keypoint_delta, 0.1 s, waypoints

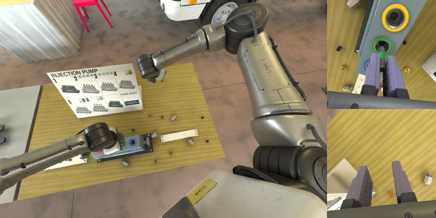R -26 518 403, 20 87 44, 91 0 -42, 33. L -212 570 62, 0 100 0, -37 0 93, 10. Base. Camera 785, 0 93 38, 100 0 0

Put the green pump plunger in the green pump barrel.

R500501500 L500523502504501490497501508 B500500500
